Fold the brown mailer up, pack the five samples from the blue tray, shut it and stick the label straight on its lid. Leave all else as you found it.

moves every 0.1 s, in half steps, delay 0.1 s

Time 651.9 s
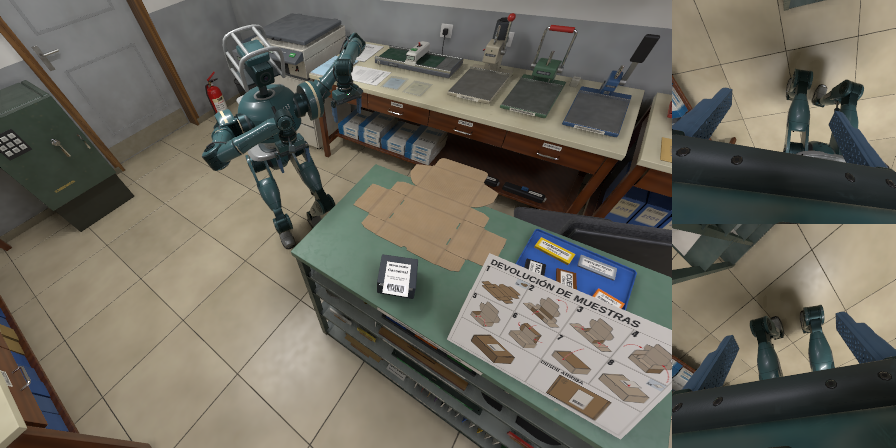C550 R436701504500600500413500450110e367669486 L493687566500600500413500450110e505639640

hold
R500496500 L500496500
R500488500e500488500 L500488500e500488500
R500478500e500476500 L500478500e500476500
R500466500e500466500 L500466500e500464500
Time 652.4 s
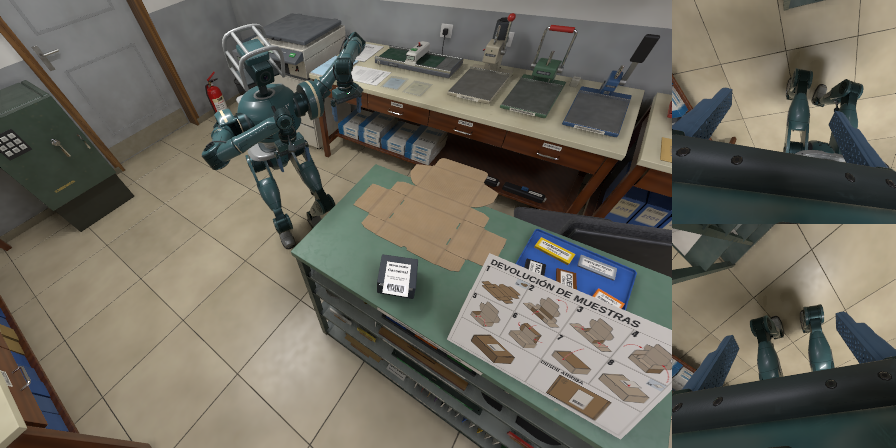C550 R436698504500600500413500450110e367666486 L493684566500600500413500450110e505636640

R500458500e500458500 L500458500e500460500
R500448500e502452502 L500448500e498456500
R500452500e502456500 L500452500e498458500
R500458500e500460500 L500458500e500458500
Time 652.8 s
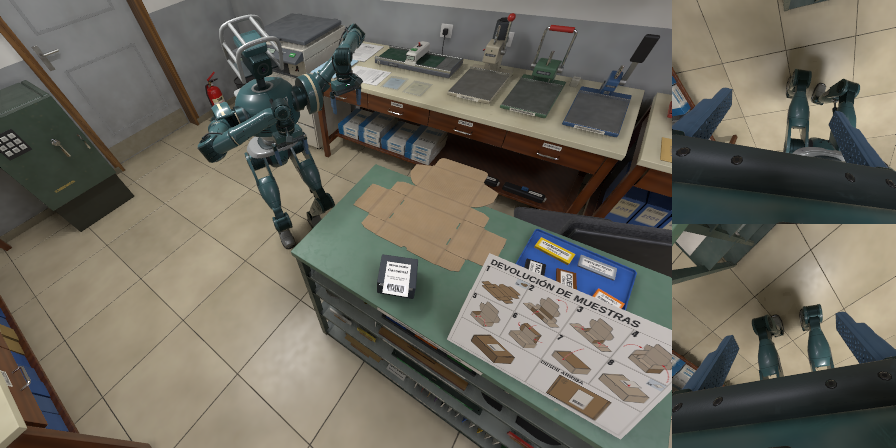C550 R436687504500600500413500450110e367657486 L493673566500600500413500450110e505627640

R500458500e500458500 L500458500e500458500
R500460500e500458500 L500460500e500458500
R500460500e500458500 L500458500e500458500
R500458500e500458500 L500458500e500458500
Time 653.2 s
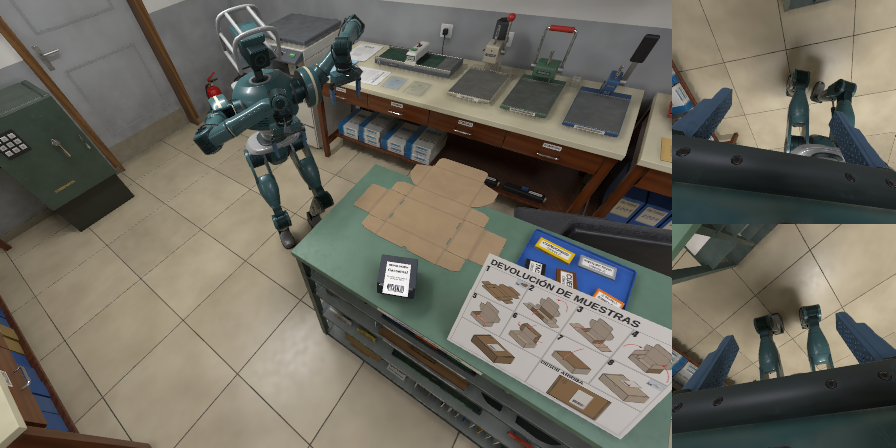C550 R436679504500600500413500450110e367648486 L493665566500600500413500450110e505618640

R500456500e500458500 L500456500e500458500
R500460500e500460500 L500460500e500458500
R500460500e500460500 L500460500e500458500
R500460500e500460500 L500460500e500458500
